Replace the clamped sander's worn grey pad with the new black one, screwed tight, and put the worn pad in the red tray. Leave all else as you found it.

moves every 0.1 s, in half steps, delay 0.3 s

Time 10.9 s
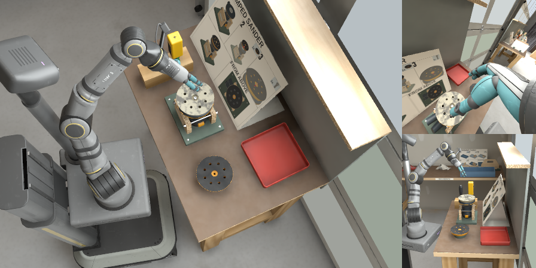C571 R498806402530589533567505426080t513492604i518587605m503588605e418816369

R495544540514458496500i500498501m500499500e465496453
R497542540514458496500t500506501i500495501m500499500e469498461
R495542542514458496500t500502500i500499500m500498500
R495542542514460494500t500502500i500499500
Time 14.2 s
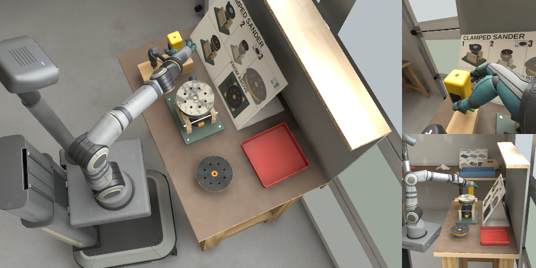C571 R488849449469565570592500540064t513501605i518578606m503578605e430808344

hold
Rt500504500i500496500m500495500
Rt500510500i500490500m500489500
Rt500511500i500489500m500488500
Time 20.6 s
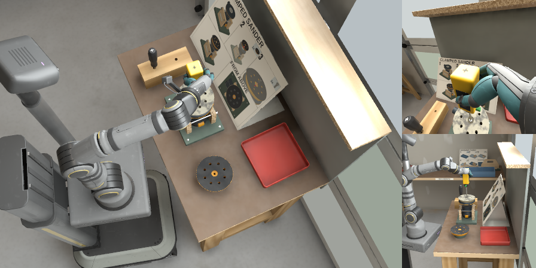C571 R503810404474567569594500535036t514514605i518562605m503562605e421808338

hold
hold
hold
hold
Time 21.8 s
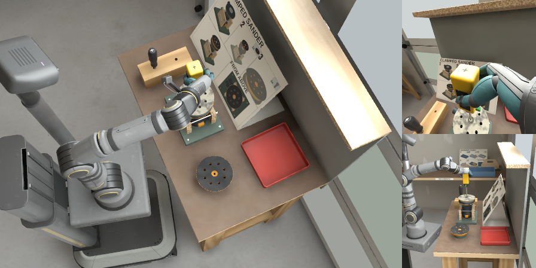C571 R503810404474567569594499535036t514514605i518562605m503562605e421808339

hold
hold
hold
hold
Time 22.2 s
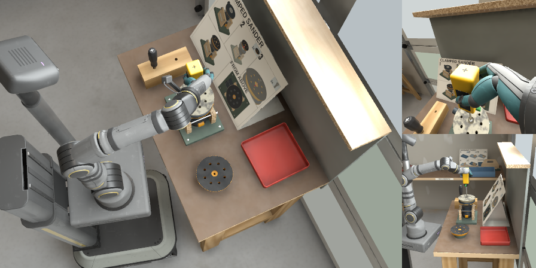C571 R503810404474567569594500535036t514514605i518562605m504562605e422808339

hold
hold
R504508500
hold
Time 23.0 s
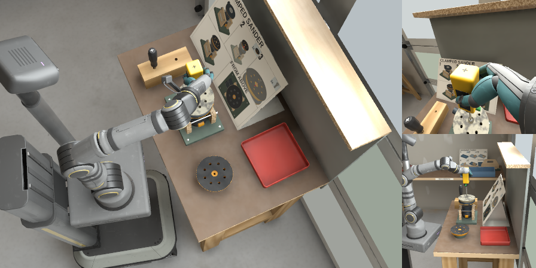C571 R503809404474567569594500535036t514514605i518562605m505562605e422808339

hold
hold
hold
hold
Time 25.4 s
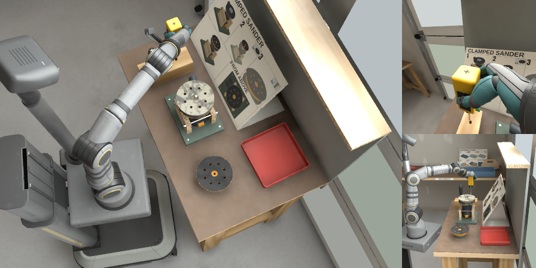C571 R486831453470568567591501540036t512513604i517561605m504562606e433808345

R500514500
R500516498496504498500
R500516498
R500516498
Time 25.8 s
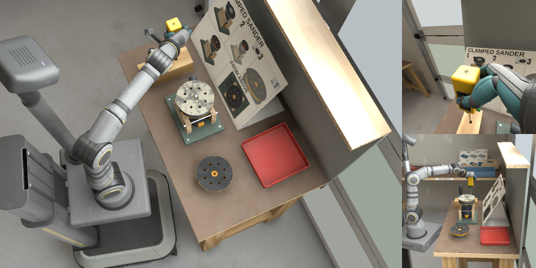C571 R486831453470568567592501540036t512513604i517561605m504562606e432808345

R500516498
R500514498
R502510496
hold
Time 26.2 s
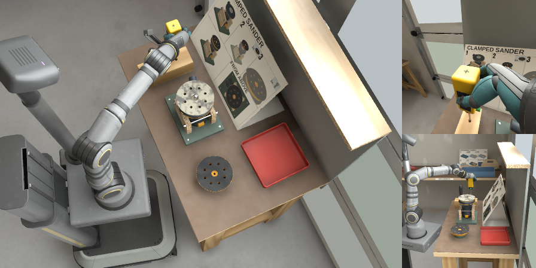C571 R486835454472569566592501538036t512513604i517561605m504562606e432808345

Rt506533489
hold
hold
R500518498
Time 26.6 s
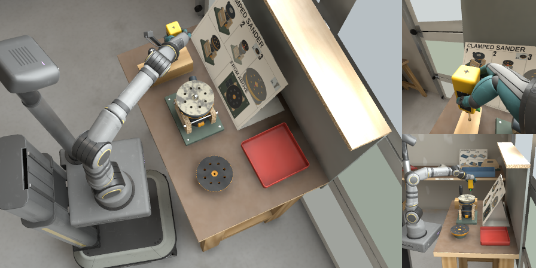C571 R486837453472570566592501539036t512513604i517561605m504562606e432808345

R500540498
R500560498
R502574496t501533489m499488496
R500580498
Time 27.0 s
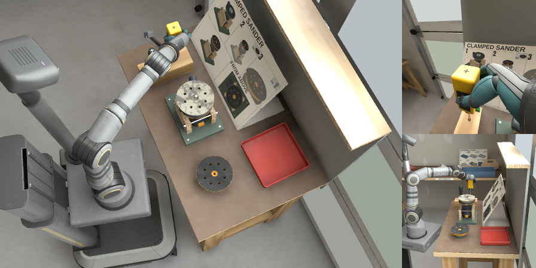C571 R486838453472569566592500538036t513513604i517561605m504562605e432808345

R502570502
R502524498t499533490i501477493m501488496
hold
hold
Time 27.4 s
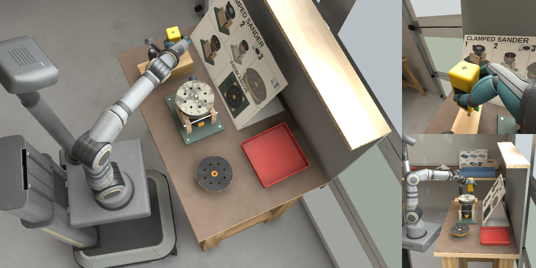C571 R486848453472569566592500539035t519513604i516562605m502561605e432808345

hold
hold
Rt501534489i500478493
R502498498t500518497i500489498m501494499
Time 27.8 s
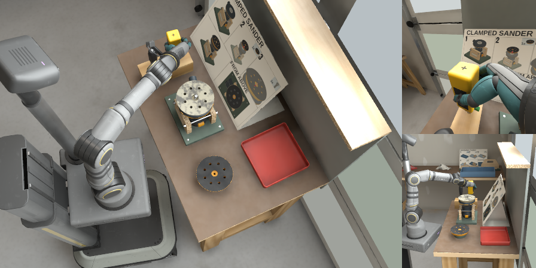C571 R486852453472570566592501539036t519513604i517561605m503561605e433808346

Rt499500500i500499500m500499500
Rt499499500i500501500m500501500
Rt499499500i500501500m500502500
Rt501499500i500502500m500502500
Rt501498500i500503500m500503500
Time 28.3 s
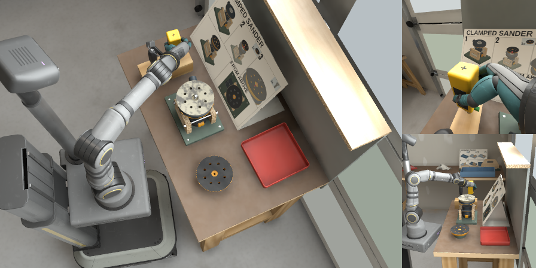C571 R486852454472570566592501538038t519511605i517562605m503562606e433808346

Rt498494500i500508500m500508500
Rt496494500i500509500m500509500
Rt495496500
Rt496499500i501503500m501504500
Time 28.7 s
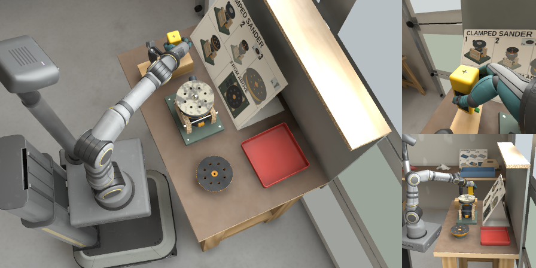C571 R486851453472570566592501538044t519509605i517565605m503565606e433808346

hold
hold
R500498496504498502500t499497500i500504500m500504500
R502496490510496504500
R508484476514496504500
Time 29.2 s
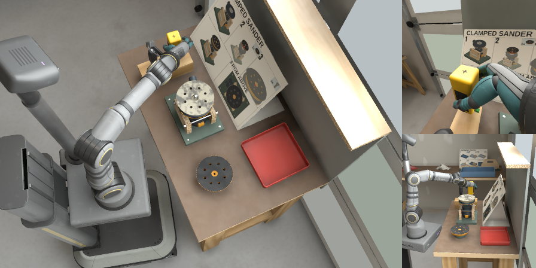C571 R486851453472570566592501539056t513504605i518573606m503574606e433808346

R519466456
R525450444t500499500
R527448441
R521458454
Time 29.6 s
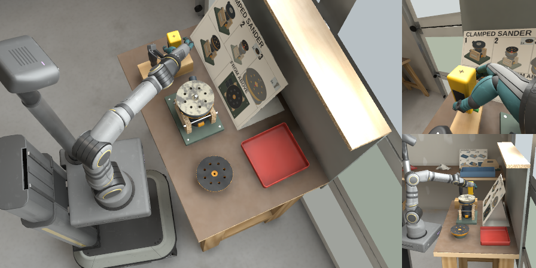C571 R487850451469565569592500540063t513502605i518577606m503577606e432808345

R515476472
hold
hold
hold
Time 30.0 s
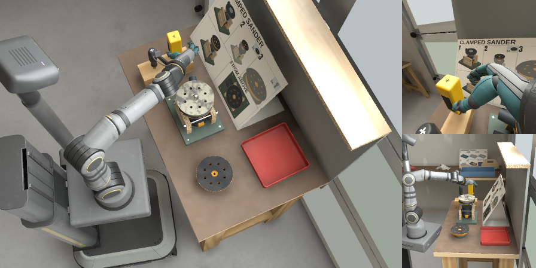C571 R490842443469565570592500540064t513501605i518577606m503577606e427808342

R508518500492500506500t500497500i500504500m500503500
R516540504482498510500
R526564507472498515500t500494500i500507500m500507500
R530574509466496517500t500497500i500503500m500504500
R532580509464496517500t500493499i500506499m500507500
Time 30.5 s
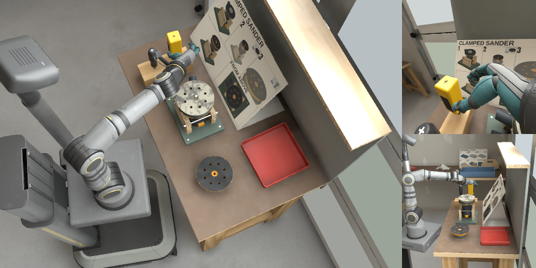C571 R491842442469565569591501540065t513500605i518578606m503578606e427808342

R534582509462494517500t500496499i500503499m500504499
R534582509462496517500t500495499i500505499m500505500
R532580509462496517500
R526570511468496515500m500502500
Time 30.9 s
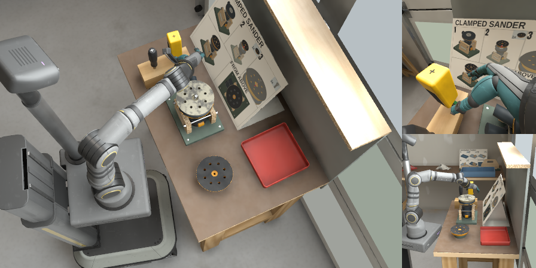C571 R495854443461573555590517541078t513494604i518585606m503585606e438808347

R518556514476496512500
R508534520486498508500
R498514524
R493502526
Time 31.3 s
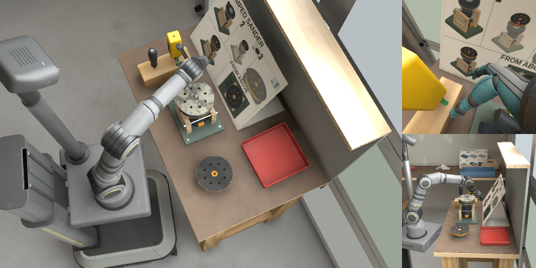C571 R500868444451579537586535537080t513490603i518588605m503589606e452813354

R492498524
hold
R496498508
Rt503501501
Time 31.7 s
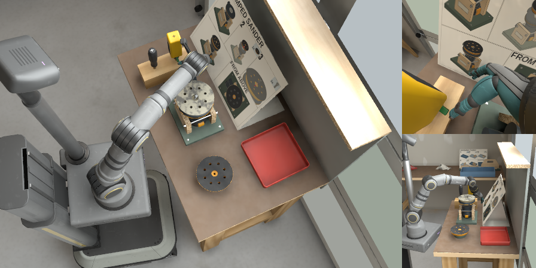C571 R501873448448580531584541536080t513489603i518588605m503590605e457816359

hold
hold
hold
hold
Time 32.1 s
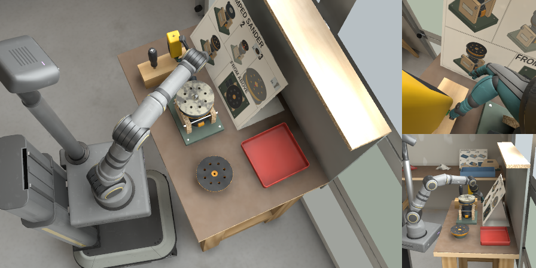C571 R500873450448580531584541536080t512489603i518588605m503590605e457817360

R509492474i500501500
R515478452498502498500t500502501i500499500m500498500
R519444440494508498500
R515410446490512496500t500503501i500497501m500498500
R513386452488518494500t500503501i500497501
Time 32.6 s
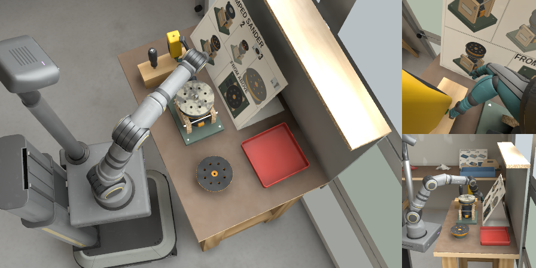C571 R500872449448580531584540536080t513490603i518588605m503589605e457817360

R511380452486520494500t500509502i500492501m500497500
R511382444482524492500t500505500i500496500m500496500
R513390436478528492500i500497500m500493500
R515408426476532490500t500501499i500498499m500495500
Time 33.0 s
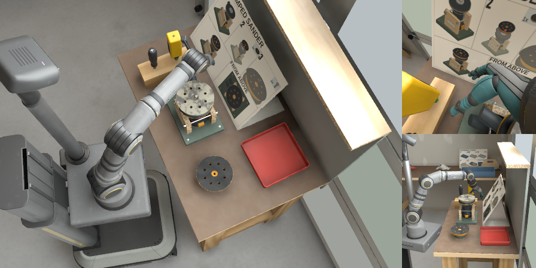C571 R503857439453583531588539527080t513494605i518584606m503587605e452813355

R518430422476534490500t500504500i500494500m500494500
R520460418474534489500i500497500m500495500
R520484420474534489500t500504500i500496500m500495500
R520506420474534489500t500503500i500496500m500495500
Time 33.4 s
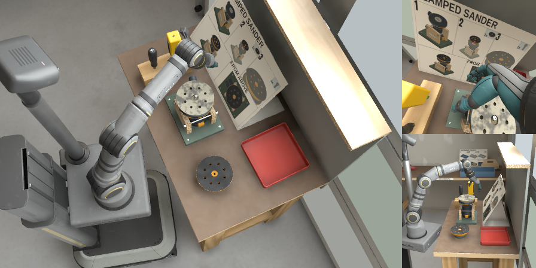C571 R506840428463589528593536507068t513499605i518578606m503581605e449812354

R518520418474534487500t500503500m500495500
R518528418474534487500t500503500i500496500m500495500
R518530420474534487500t500503500
R517526428476532490500t500503500
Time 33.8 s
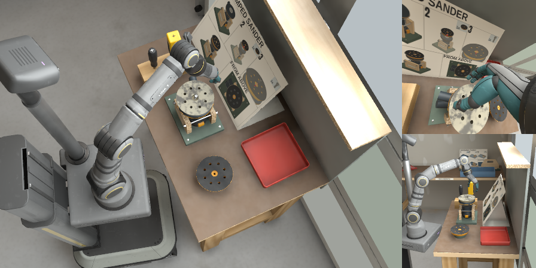C571 R509837415474594521594530483057t513504605i518573606m503574605e446811352

R515520440478528492500t500504500i500498500m500498500
R511510462t500510499i500493499m500496499
R506504480t499500500i500499500m500499500
Rt500498500i500503500m500501500
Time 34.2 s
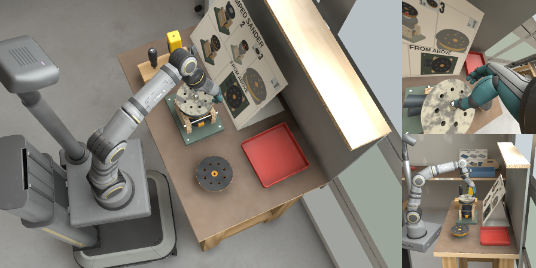C571 R512842402483598512591520463051t513507605i518570606m503570605e442809349

Ri500504500
hold
R500502500m500501500
R500516500
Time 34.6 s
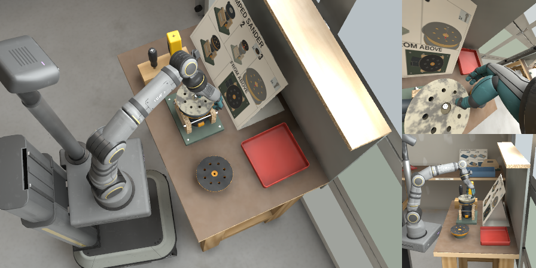C571 R513843397486599507588516455047t513509605i518569605m503569605e441809349

R500532502
R500538502
R500534500
R500520500
hold
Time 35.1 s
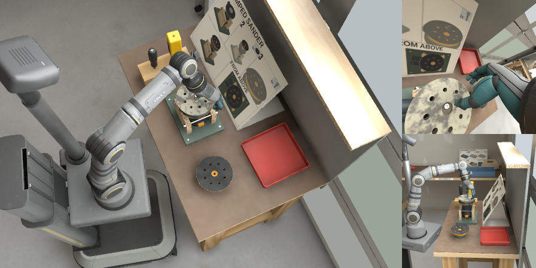C571 R513845398486599507588516455049t513508605i518570605m503570605e441809349

R502502498
Rt500502500i500497500m500497500
Rt500508500i500491500m500492500
Rt500512500i500488500m500488500
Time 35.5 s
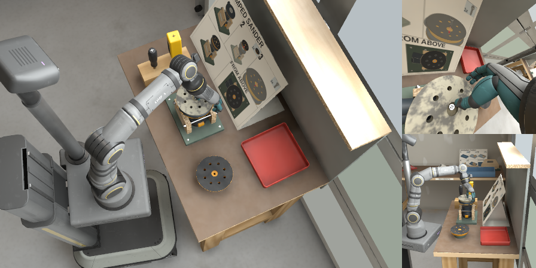C571 R513850398486599507588516455049t513508605i518570605m503570605e441809348

Ri500489500m500489500
Rt500503500i500501500m500501500
Rt500510498i500498499m500500499
Rt500517497i500494498m500498498
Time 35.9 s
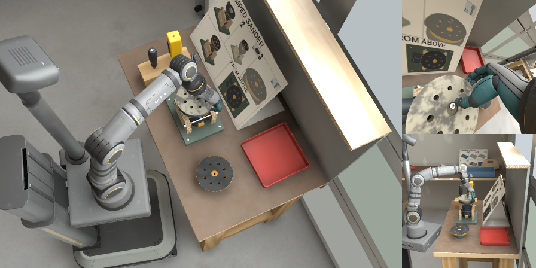C571 R513850398486599507588516455039t513511605i518562605m503564605e441809348

hold
hold
Rt500519497i499490498m500493499
hold
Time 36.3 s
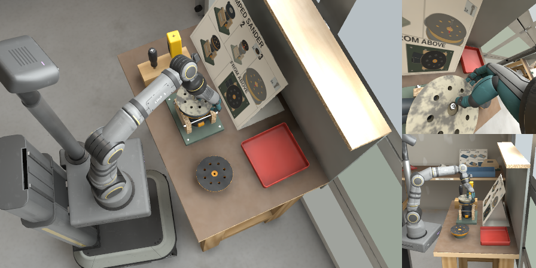C571 R513850398486599507588516455037t514512605i518561605m503564605e441809348

Rt500519496
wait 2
R500494498494500490500
R498488500490500482500
R496484502488500476500
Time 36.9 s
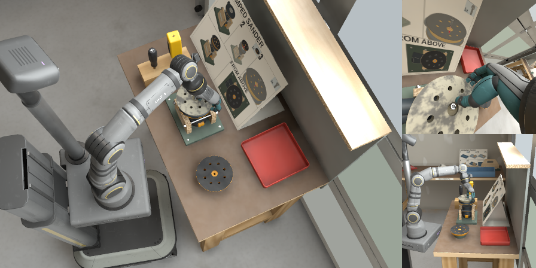C571 R513850398485599507588516455037t514512605i517561605m503562605e441809348

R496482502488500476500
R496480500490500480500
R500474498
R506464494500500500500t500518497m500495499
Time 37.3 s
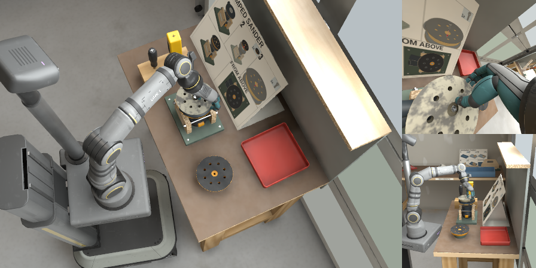C571 R513848398495600503589506454037t514512605i517560605m503562605e439809348

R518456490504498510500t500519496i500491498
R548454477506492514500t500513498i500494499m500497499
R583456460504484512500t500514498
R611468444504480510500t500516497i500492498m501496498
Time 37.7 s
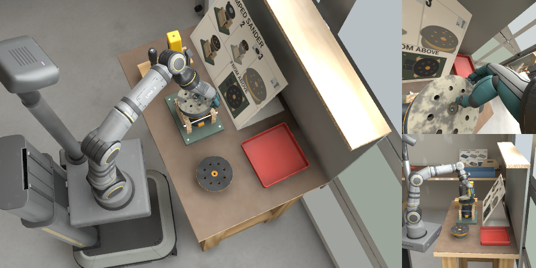C571 R513844398501600500589499454036t514513605i517560605m503562605e438809348

R623482440504478508500t500518497i500491498m501495499
R625506440504478506500
R623524440502478506500m500495499
R619544442502478506500
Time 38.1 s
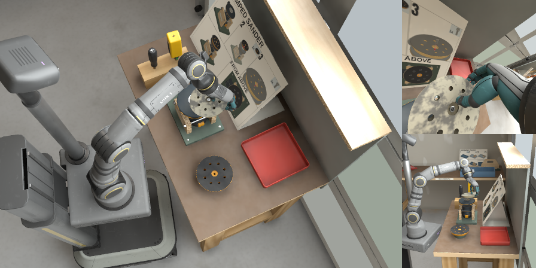C571 R526837392493600502592507462036t513513605i517560605m503562605e445810350

R613558444502480506500
R607572448502480506500
R601582450502482506500
R595592454502482506500
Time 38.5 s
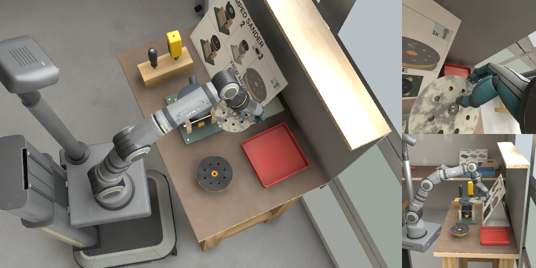C571 R547841382488599502596512475035t513513605i518560605m504562605e458815352

R591598458502484504500
R585602462502484504500
R579604464502486504500
R567596467502488504500
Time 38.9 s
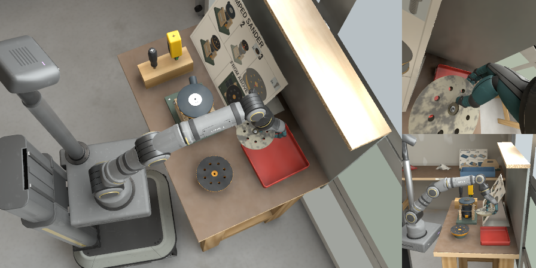C571 R565856373484599501598516486035t513513605i518560605m504562605e472824351

R555582473502492502500
R532550485502494500500
R516524492
hold
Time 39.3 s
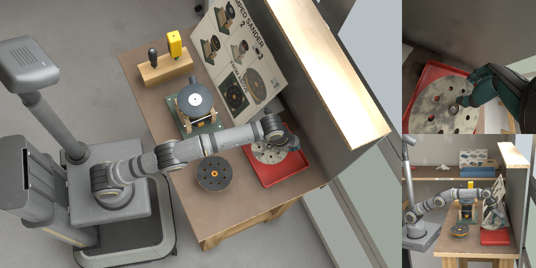C571 R578873367481598500598519494035t513513605i518560605m504562605e485837349

R500498498500500500500
hold
hold
R498498500
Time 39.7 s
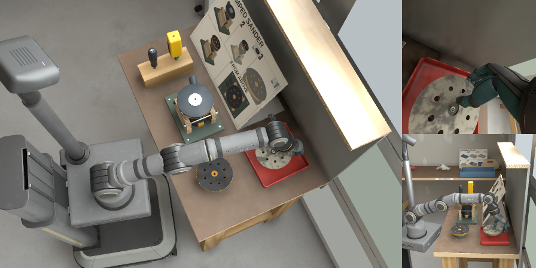C571 R581878366481598501598519496035t513513605i518560605m504562605e489844348

hold
hold
R500510500500500506500
R498514500500500508500e524560510
R498516500
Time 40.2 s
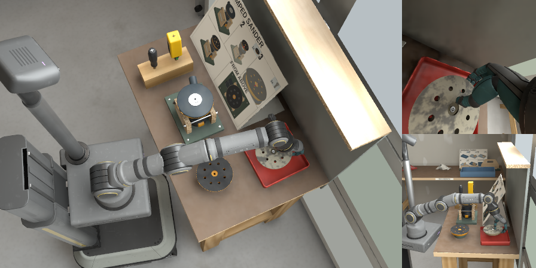C571 R581878366481598501598519496035t513513605i518560605m504562605e489844349

hold
hold
hold
hold
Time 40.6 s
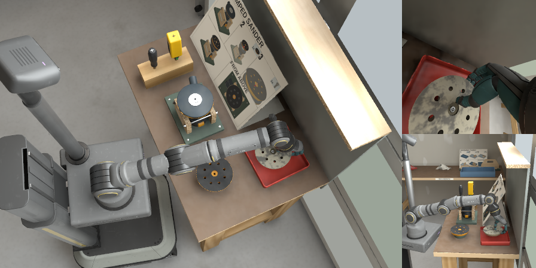C571 R581880366478598501597522496035t513513605i518560605m504562605e491851350

hold
R498514496502500504500e490478490
R496530494504500504500e488464482
R496542490504500506500e486466480
R496540492504500504500e492480484
R498530494
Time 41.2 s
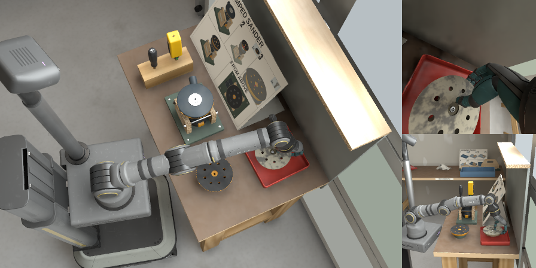C571 R581880366478597501597523496035t513513605i518560605m504562605e491851350

R498522498
R498512498
hold
R500500498
